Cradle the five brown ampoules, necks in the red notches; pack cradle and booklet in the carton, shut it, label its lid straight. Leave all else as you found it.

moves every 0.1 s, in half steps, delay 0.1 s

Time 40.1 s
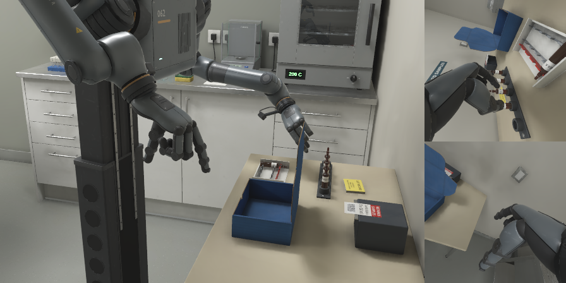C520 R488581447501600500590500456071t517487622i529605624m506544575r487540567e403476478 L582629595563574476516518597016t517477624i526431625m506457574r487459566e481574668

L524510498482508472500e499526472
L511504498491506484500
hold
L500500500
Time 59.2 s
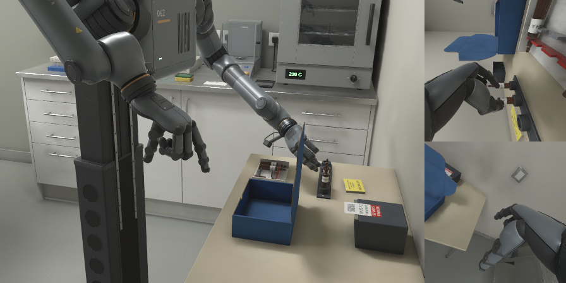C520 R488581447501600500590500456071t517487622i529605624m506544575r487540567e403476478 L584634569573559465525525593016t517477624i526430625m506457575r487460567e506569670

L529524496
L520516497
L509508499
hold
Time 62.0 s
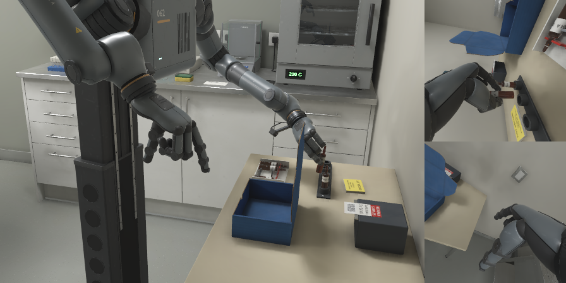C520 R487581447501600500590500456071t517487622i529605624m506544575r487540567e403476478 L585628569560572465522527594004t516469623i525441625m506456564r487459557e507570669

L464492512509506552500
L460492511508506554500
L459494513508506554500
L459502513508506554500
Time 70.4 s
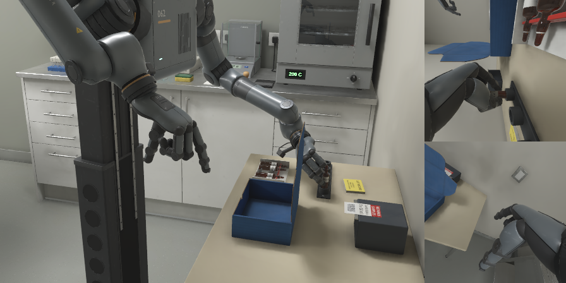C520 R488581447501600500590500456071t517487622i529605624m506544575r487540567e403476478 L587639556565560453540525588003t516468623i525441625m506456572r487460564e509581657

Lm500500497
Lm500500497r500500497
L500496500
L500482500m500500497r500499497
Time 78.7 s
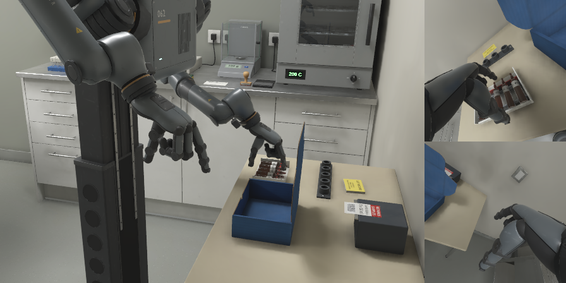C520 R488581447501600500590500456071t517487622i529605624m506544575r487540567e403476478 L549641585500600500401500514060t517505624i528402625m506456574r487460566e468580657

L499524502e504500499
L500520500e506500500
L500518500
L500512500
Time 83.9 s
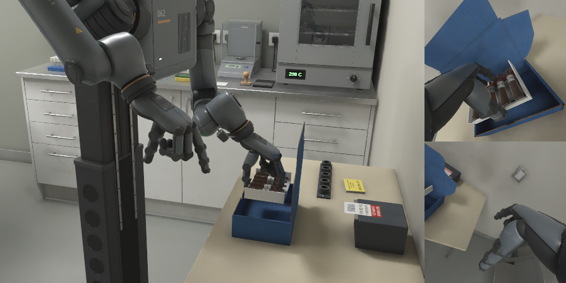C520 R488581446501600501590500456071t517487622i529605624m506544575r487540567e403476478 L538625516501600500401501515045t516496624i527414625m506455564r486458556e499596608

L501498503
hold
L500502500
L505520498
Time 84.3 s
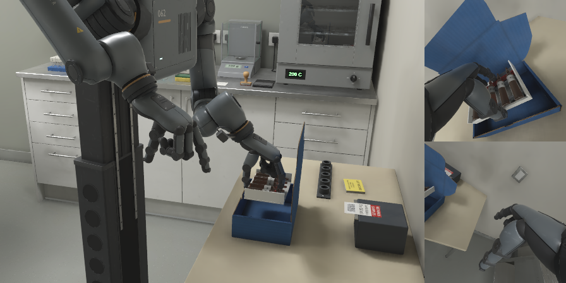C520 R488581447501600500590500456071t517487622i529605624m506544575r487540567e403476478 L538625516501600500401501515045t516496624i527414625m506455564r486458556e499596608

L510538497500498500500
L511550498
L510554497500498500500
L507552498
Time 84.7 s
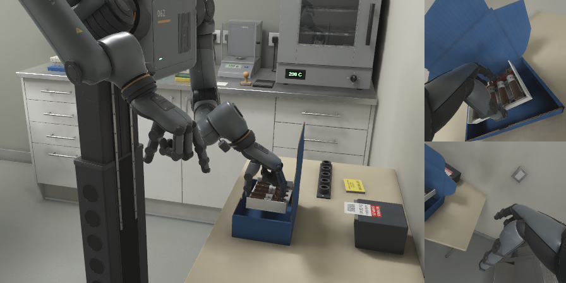C520 R488581447501600500590500456071t517487622i529605624m506544575r487540567e403476478 L539633515501600500401501514045t516496624i527414625m506455564r486458556e499596608

L503546499e508500503
L500536500
L500524500
L500518500
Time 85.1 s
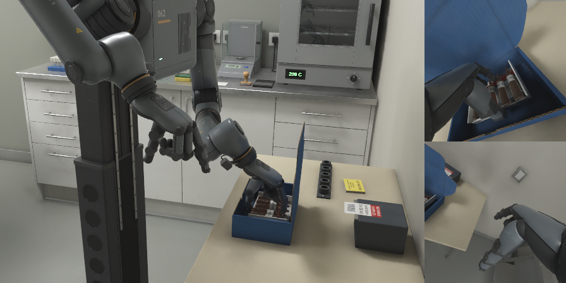C520 R488581447501600500590500456071t517487622i529605624m506544575r487540567e403476478 L540643515501600500401501513045t516496624i527414625m506455564r486458556e500596608

L500516500t503484500i499515499
Lt501495500i500505500
L498502499t500501500i500499500
Lt500501500i500499500
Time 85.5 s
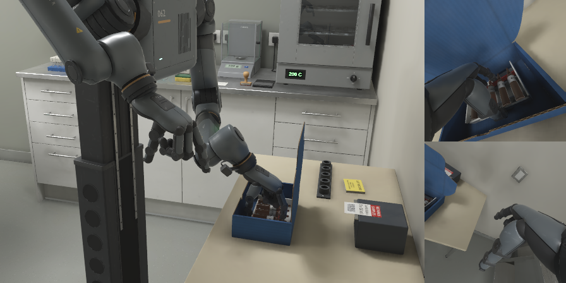C520 R488581447501600500590500456071t517487622i529605624m506544575r487540567e403476478 L540646515501600500401502513045t516496624i527414625m506455564r486458556e500596608

L499500502t500502500i500498500
Lt500502500i500498500
Lt500505500i500493500m500500502r500501502
Lm500501506r500501505
Lt501502500m500500506r500501505
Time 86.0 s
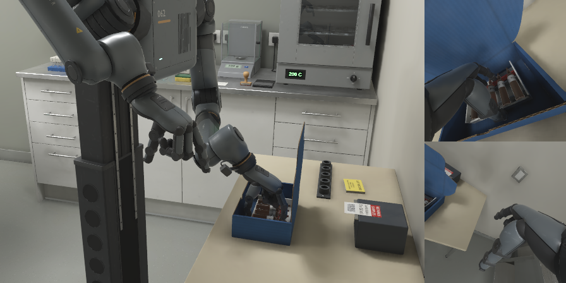C520 R488581447501600500590500456071t517487622i529605624m506544575r487540567e403476478 L540647515501600500401501513051t516500624i528409625m506455564r487458557e500596608

Lt501500500i500499500m500500506r500501506
Lt501500500m500500506r500501505
Lr500501505
hold
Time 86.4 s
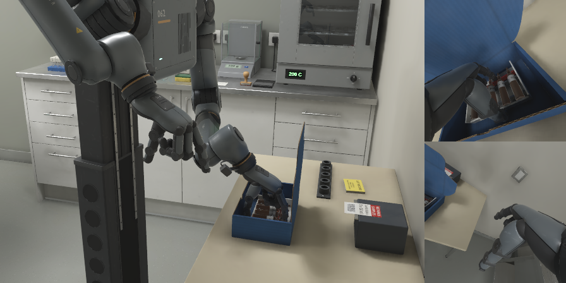C520 R488581447501600500590500456071t517487622i529605624m506544575r487540567e403476478 L540647515501600500401501513055t517502624i528405625m506456571r487459564e500596608

hold
L500478500m500500501
L500454500
L500436500
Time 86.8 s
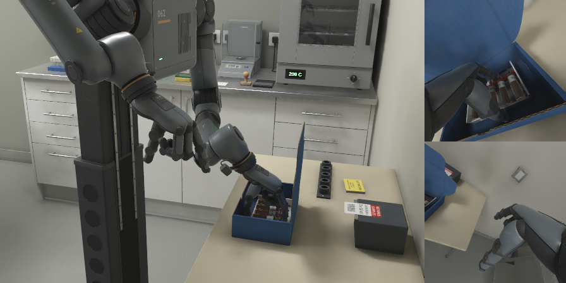C520 R488581447501600500590500456071t517487622i529605624m506544575r487540567e403476478 L540645515501600500401501513055t517502624i528405625m506456574r487460567e500596608

L500430506t500497500i500503500
L502432530i500502500e501500520
L504442559t500491501i499509501m500500498r500500498e500502547
L509458588t500497500i500503500m500501500r500499500e493502574
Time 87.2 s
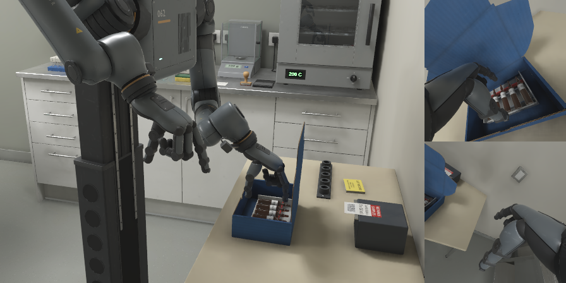C520 R488581447501600501590500456071t517487622i529605624m506544575r487540567e403476478 L541629519501600499401502513051t517500624i528407625m506456575r487460567e499596613

L516476608t500493500i499507500m500500499r500500499e487496595
L525496615t500502499i500499499m500500501r500500501e487488606
L532516613500500500500t500502500e486478610
L541534604497498501500e488470604
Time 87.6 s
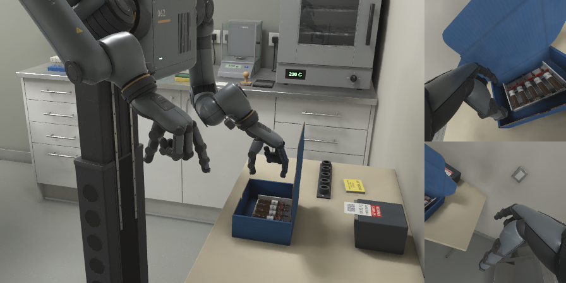C520 R488581447501600501590500456071t517487622i529605624m506544575r487540567e403476478 L544624539501600499401502513043t517494624i527413625m506456574r487460566e497595629

L553544595495498502500e492466593
L570544584490496503500e499466578
R500500500 L584536575486496503500e509466563
L598518563484494503500e520470545
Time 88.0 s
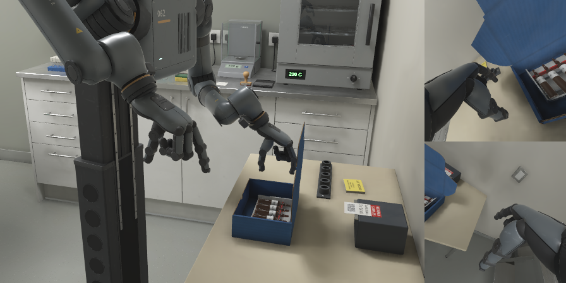C520 R488581447501600501590500456071t517487622i529605624m506544575r487540567e403476478 L555633560500600495401500512047t517498624i527411625m506456575r487460567e495588650

L608504554482494504500e529474532
L615494541479494505500e539480521
L617494536477494505500e547484511
L617496529480494503500e551486501
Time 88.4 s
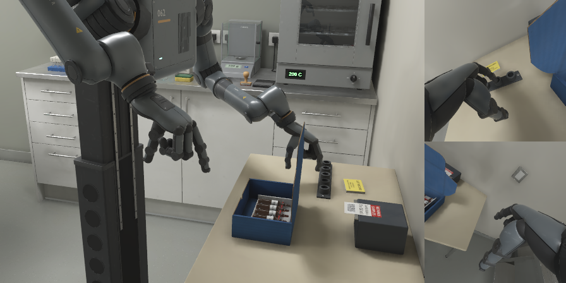C520 R488581447501600500590500456071t517487622i529605624m506544575r487540567e403476478 L577635572497598480400498508047t517497624i527411625m506456575r487460567e502582657

L616502525480492503500e557488491
L613508522482494504500e557490482
L606512519482494504500e557492478
L581512512486496503500
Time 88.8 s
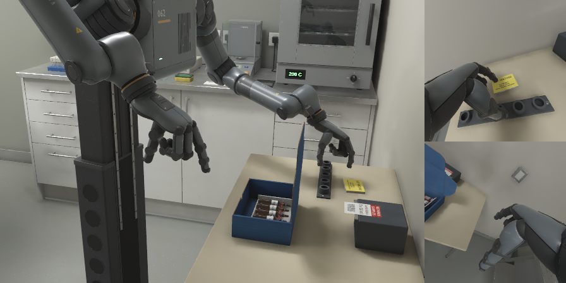C520 R488581447501600500590500456071t517487622i529605624m506544575r487540567e403476478 L603635578494594465400496504047t517497624i527411625m506456575r487460567e514579656

L552510508491496501500
L525506502
L506502500
hold
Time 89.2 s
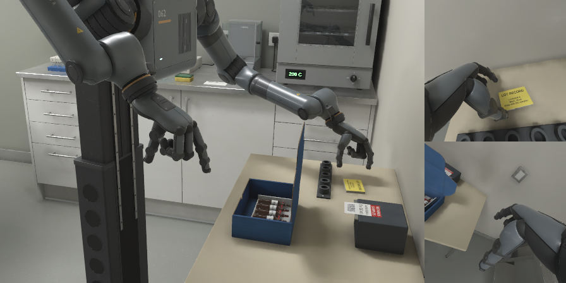C520 R488581447501600500590500456071t517487622i529605624m506544575r487540567e403476478 L616637579494591458400494502047t517497624i527410625m506456575r487460567e522578653

hold
hold
hold
L498502499
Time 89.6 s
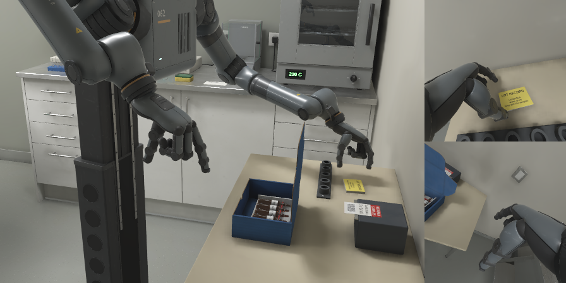C520 R488581447501600500590500456071t517487622i529605624m506544575r487540567e403476478 L616637579494591458400495502047t517497624i527410625m506456575r487460567e522578652

hold
hold
hold
L497512484500502500500t500499500
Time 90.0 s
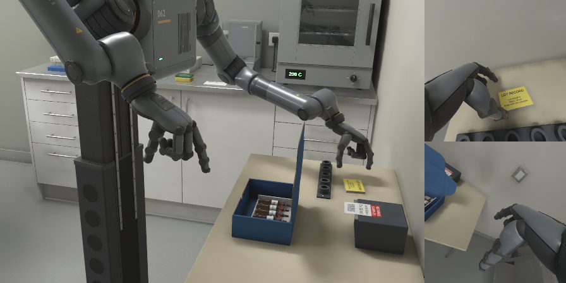C520 R488581447501600500590500456071t517487622i529605624m506544575r487540567e403476478 L616638579494591458400495502047t517497624i527410625m506456575r487460567e521578652

L495526466
L493532459500502500500
L493532459500502500500
L495528473
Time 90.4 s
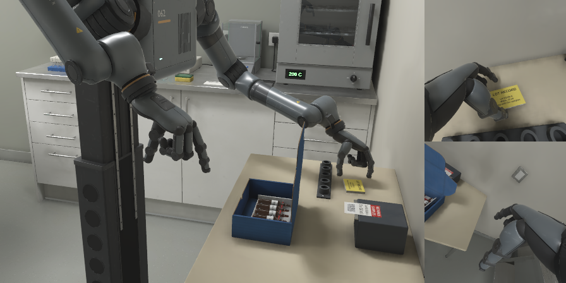C520 R488581447501600500590500456071t517487622i529605624m506544575r487540567e403476478 L614644571493591458400494504047t517497624i527410625m506456575r487460567e522582646

L497522486
L499520496
L500518500
L499512502
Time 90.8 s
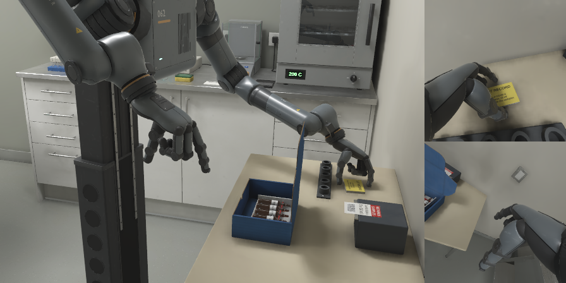C520 R488581447501600500590500456071t517487622i529605624m506544575r487540567e403476478 L614648569493591458400494504047t517497624i527410625m506456575r487460567e522584643

hold
Li500500501
Lt500499500i500504501
Lt500497500i500506500
Li500504500
Lt500497500i500504500
Lt500497500i500505500
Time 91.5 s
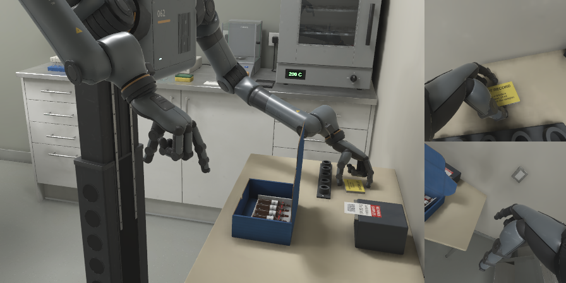C520 R488581447501600500590500456071t517487622i529605624m506544575r487540567e403476478 L614648569494591458400495504043t517495624i527414625m506456575r487460567e522584643

Lt500497500
Lt500497500
Li499505500
Lt499497500
Li499505500
Lt499497500i499505500
Lt500502500i500505500
Li500505500
Li500505500
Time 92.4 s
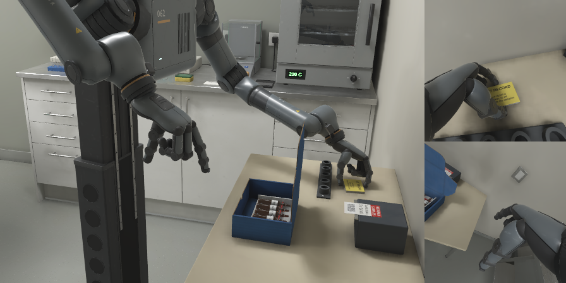C520 R488581447501600500590500456071t517487622i529605624m506544575r487540567e403476478 L614648569494591458400495504038t517493624i527421625m506456575r487460567e522584643

Li500505500
Li500505500
Li500505500
Li500506500
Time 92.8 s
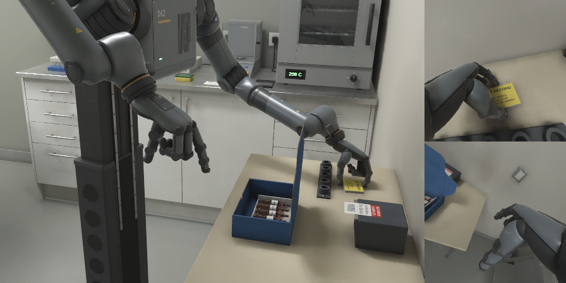C520 R488581447501600500590500456071t517487622i529605624m506544575r487540567e403476478 L614648569494591458400495504038t517495624i526424625m506456575r487460567e522584643

hold
Li500506500
Li500504500
Lt500494500i500506499m500500499
Lt500489500i499510497m500500497r500500497
Lt500485500i499514497
Li499513497m500500497r500500497
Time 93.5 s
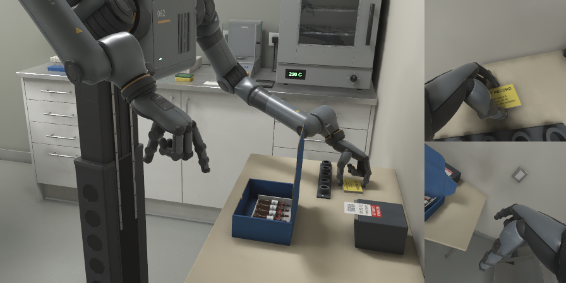C520 R488581447501600500590500456071t517487622i529605624m506544575r487540567e403476478 L614648569494591458400495504035t517494624i526428625m506456574r487460566e522584643

Lt501485500i499514497m500500497r500500497
Lm500500497r500500497
Lm500500497
Lt501486499m500500497r500500497
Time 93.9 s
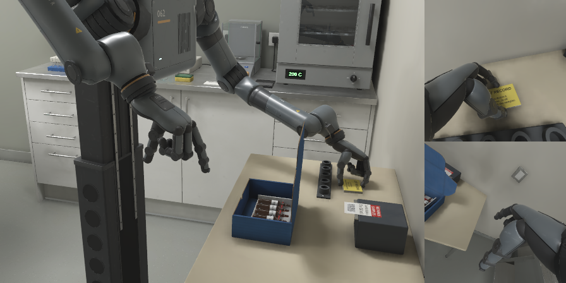C520 R488581447501600500590500456071t517487622i529605624m506544575r487540567e403476478 L614648569494591458400495504034t517493624i526429625m506456570r487460562e522584643

hold
L499502502m500500497r500499497
L499500502
L499498502
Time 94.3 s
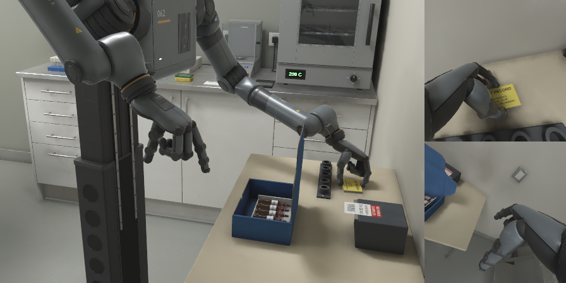C520 R488581447501600500590500456071t517487622i529605624m506544575r487540567e403476478 L614648569493591458400495504034t516493624i526429625m506456566r487459558e522584643

L499496502t501488500i499512497m500499498r500499499
L500494500t501494500i499507499m500499499r500499500
L499494502t501493500i500505499m500500501r500500501
L500482500t500495499i500505499m500501502r500500502
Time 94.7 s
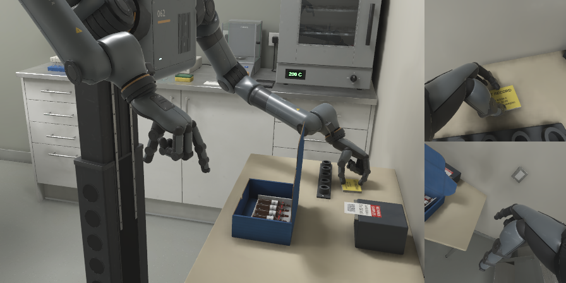C520 R488581447501600500590500456071t517487622i529605624m506544575r487540567e403476478 L614647569493591458400494504025t517486624i525435624m506455564r487458557e522584643

L496466501t500494500i500506499
L480446503500502500500t500496500i500504500m500499500r500499500
L459434509t500498500i500503500m500499499e481482546
L436434511500502500500t500497500i500503499r500500499
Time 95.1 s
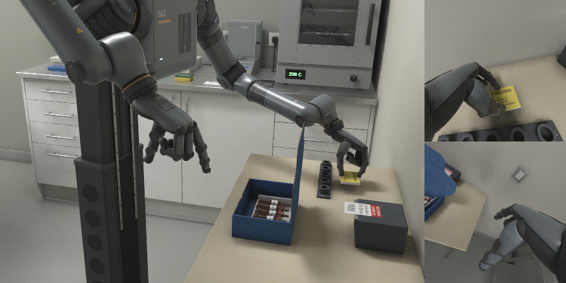C520 R488581447501600501590500456071t517487622i529605624m506544575r487540567e403476478 L611638570493591458400494504024t517486624i525436625m506456566r487458559e521582647

L417444513t501496499i500504498
L404462512500504500500t501494499i500506498m500500499r500500499
L397478510t501493499i500507498
L393486508499504502500t500491500i499508498m500500499r500499499
